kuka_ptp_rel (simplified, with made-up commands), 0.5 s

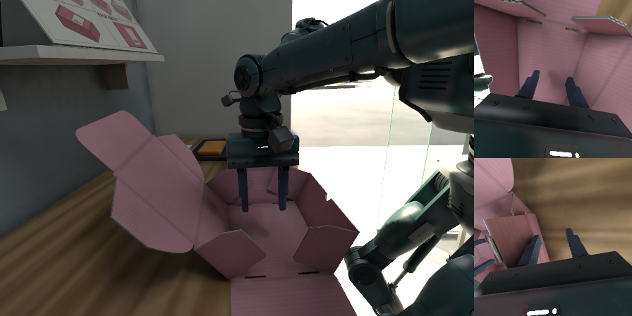R joints 106 6 -116 83 -79 52 -112, 513 65 84, 22 24 -94, 13 -97 -21, 50. L joints 104 52 -111 99 -83 79 -38, 472 265 79, -1 0 -100, 99 12 -1, 52. Torso joints 348. Base. Camera 453 685 303, 14 -94 -32, -99 -13 -5

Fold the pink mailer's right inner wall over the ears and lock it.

R: PTP_REL {A1 2.60, A2 -8.94, A3 -10.27, A4 2.13, A5 -12.97, A6 -1.76, A7 17.63}
R: GRIP(33.1)
L: PTP_REL {A1 0.02, A2 -0.01, A3 -0.01, A4 0.09, A5 -0.03, A6 0.00, A7 0.10}
